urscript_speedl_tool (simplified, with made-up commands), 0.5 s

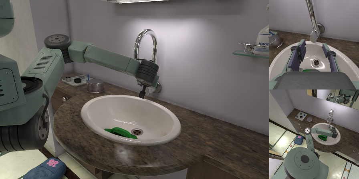R 79 273 781, 12 49 87, 94 23 -26, 54. Base. Camera 1269, 1 36 93, 100 -4 0

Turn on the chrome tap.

speedl(in_tool([0.021, -0.005, 0.093, 0.06, 0.14, -0.03]), a=5)
rq_move(141)
set_base([0.000, 0.000, 0.000])
